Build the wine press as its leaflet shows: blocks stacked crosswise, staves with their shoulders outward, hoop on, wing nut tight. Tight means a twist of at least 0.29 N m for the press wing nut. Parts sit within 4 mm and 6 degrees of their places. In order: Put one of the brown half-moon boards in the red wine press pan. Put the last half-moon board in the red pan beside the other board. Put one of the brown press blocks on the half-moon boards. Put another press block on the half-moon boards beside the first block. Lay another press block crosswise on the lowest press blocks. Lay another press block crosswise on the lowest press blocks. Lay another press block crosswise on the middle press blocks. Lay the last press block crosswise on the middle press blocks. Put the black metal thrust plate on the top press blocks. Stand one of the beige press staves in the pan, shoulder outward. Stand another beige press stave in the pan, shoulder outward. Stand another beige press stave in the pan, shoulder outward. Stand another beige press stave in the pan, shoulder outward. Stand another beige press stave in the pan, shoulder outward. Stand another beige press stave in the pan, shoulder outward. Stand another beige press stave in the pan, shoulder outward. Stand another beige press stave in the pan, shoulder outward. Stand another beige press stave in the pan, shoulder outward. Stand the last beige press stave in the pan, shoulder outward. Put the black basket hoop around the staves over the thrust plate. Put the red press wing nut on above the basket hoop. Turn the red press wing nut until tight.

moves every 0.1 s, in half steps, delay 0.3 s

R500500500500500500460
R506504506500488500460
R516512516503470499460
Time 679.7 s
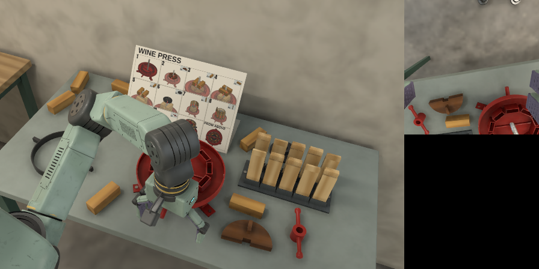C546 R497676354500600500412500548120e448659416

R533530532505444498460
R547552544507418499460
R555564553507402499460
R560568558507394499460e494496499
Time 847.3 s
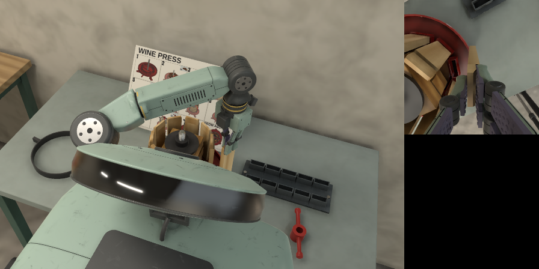C546 R529699433501600500572499430008e448664403

hold
hold
R499504497502498501500
R499510497503498499500
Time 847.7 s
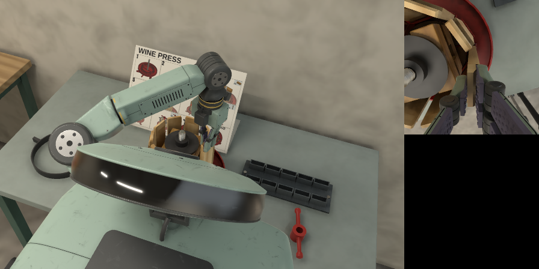C546 R517699435500600499580499440008e441664395

R501518498
R500524500
R500530500
R500534500
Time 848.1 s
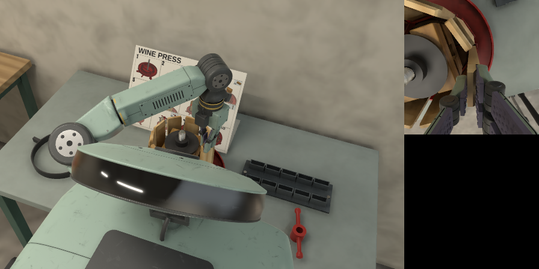C546 R517700435500600500580500441008e440664395

R500532500
R500528500
R501516498
hold
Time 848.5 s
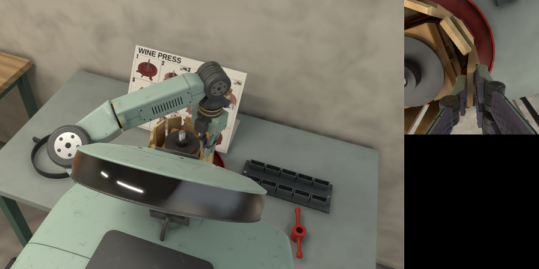C546 R517706435500600500580500441008e439666395

R500502500
hold
R500502500500500500514
R500502500500500500513
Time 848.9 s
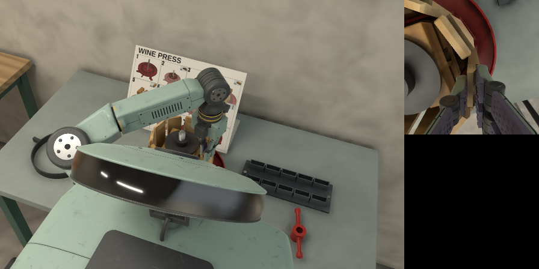C546 R517709434500600501580500441008e438668395

hold
R500500500
R500496500
R500478500
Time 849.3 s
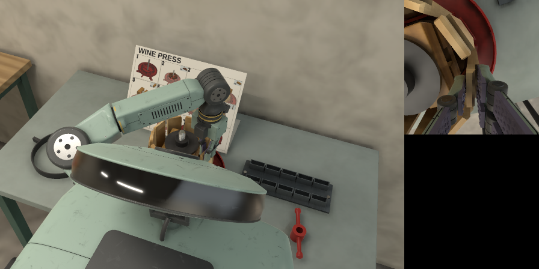C546 R517710435500600501580500441015e438668395

R498458499
R489452499
R473458499
R438464496500496500500
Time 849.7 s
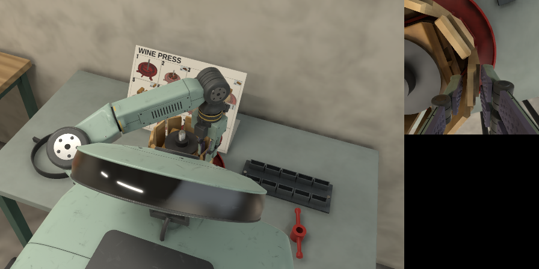C546 R517708435500600500580500441021e439668395

R404466493500494500537
R380476494500494500500e446514423
R368488499497496501500e450504409
R367502505497496501500e457500408
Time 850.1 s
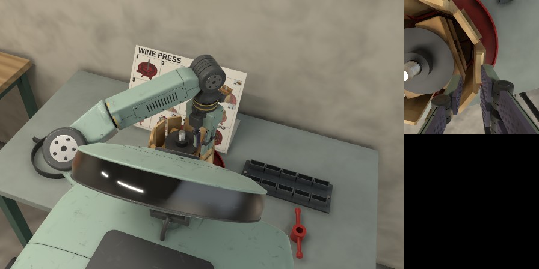C546 R511699434500600501581500441021e436665391

R366514511499496502500e466498413
R369526515e470514429
R371536519499498502500e480506437
R378546522e484512450
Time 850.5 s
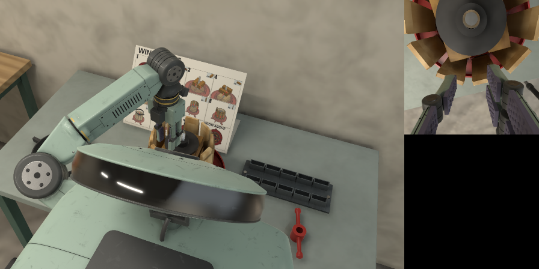C546 R486696433501600500583499444040e426667373

R383554527501496503500
R383564530
R390568531502496501500e487526486
R391572532502494501500e493512487
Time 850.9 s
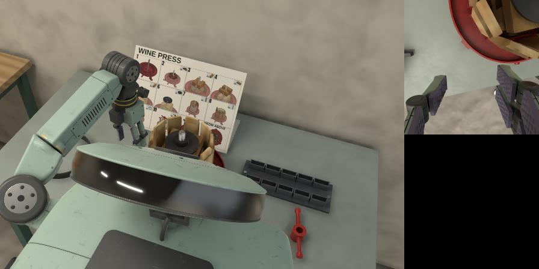C546 R460703437501600499584499446058e421669360

R391576532501494503500e494518499
R394578536501494503500
R398578536501494503500
R398580536501494503500
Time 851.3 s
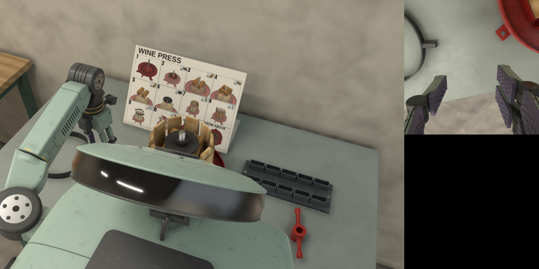C546 R437716442501600499586499448058e419675356

R404578534502494501500
R422566530502496501500
R438552521501496503500
R469528515
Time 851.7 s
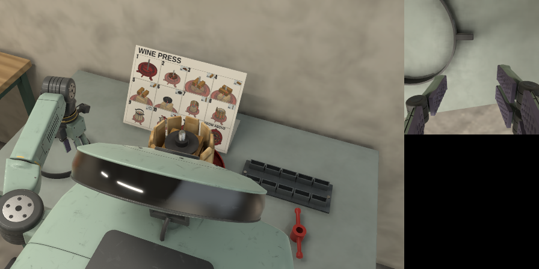C546 R415732449501600499588499452058e417683360

hold
hold
hold
hold
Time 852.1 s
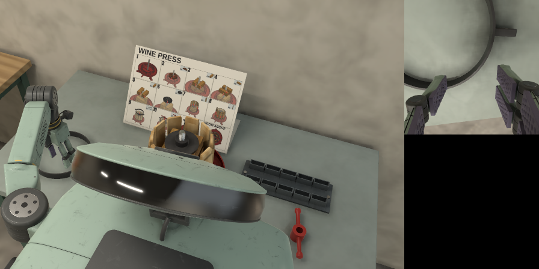C546 R402743453501600499589499455058e417689365

hold
R500500500 B501502500
B504507500
B508515500
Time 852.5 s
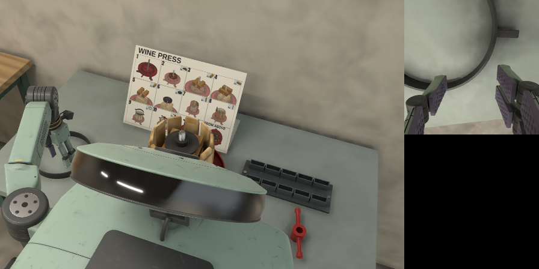C546 R402743453500600499589500455058e417689365

B512524499
B516531499
B519535499
B521538500
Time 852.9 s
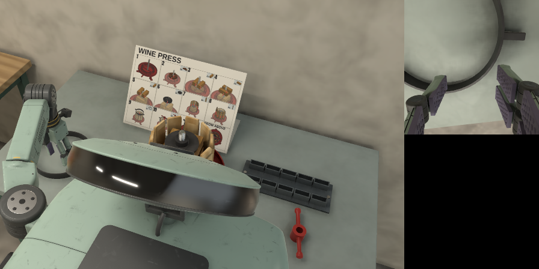C546 R399742456500600499589500455058e415689367

B522541499
B522540499
B521539499
B518533500
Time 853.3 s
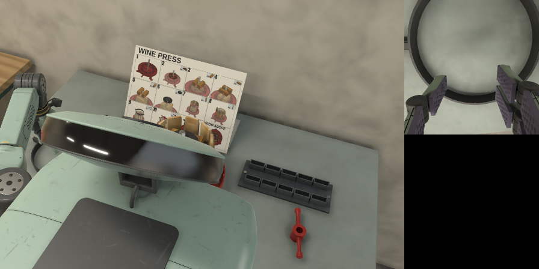C546 R388743469500600499589500454058e404689379

B515528499
B511521499
B507514500
hold
